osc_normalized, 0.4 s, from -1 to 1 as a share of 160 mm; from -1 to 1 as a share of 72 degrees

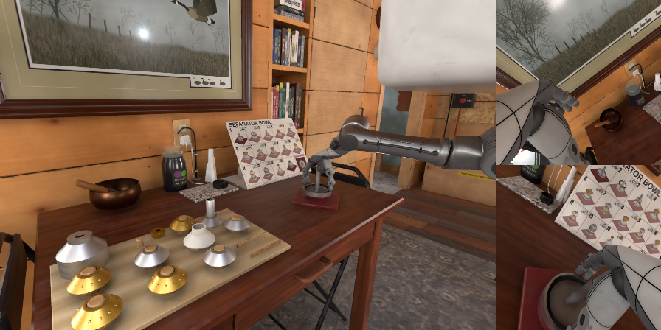R 524 -397 62, 0 3 -100, 100 -6 0, 89, tips 10 -1 134, 26 104 135, 7 104 135, -11 47 60. L 647 191 603, 0 0 -100, -100 0 0, 104, tips 9 10 133, 25 -112 135, 7 -113 135, -11 -113 131. Camera 25 315 351, 76 -60 -25, -62 -79 0

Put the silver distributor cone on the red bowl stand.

[-0.001, 0.005, 0.077, 0.000, 0.000, 0.000, -0.59, 0.002, 0.041, 0.000, 0.001, -0.033, -0.001, 0.000, -0.046, 0.000, 0.006, -0.015, 0.069, 0.000, 0.000, 0.000, 0.000, 0.000, 0.000, -1.00, 0.000, 0.000, 0.000, 0.000, 0.000, 0.000, 0.000, 0.000, 0.000, 0.000, 0.000, 0.000]
